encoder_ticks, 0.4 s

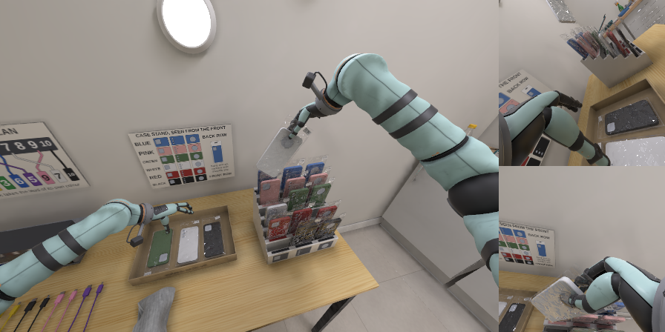R joints 86 44 -41 81 107 -99 95, 572 -62 472, -12 51 -85, 99 -1 -15, 6, tips 13 26 105, 21 44 106, 5 44 105. L joints 11 66 -16 109 92 -46 -7, 460 304 168, 21 -16 -96, -74 62 -27, 81, tips 13 11 103, 18 -88 105, 3 -89 105. Torso joints 326. Base. Head 6 32. Camera 109 11 674, 82 9 -57, 11 -99 0
3031,2544,1583,2967,3267,924,3133,6,13,26,105,21,44,106,5,44,105,2176,2797,1864,3290,3091,1520,1967,81,13,11,103,18,-88,105,3,-89,105,326,0,0,2048,2117,2411

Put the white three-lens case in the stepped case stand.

2960,2644,1646,3009,3264,921,2881,0,15,40,100,19,37,103,5,38,102,2272,2741,1776,3131,3270,1376,1712,81,13,11,103,18,-88,105,3,-89,105,326,0,0,2048,2117,2413
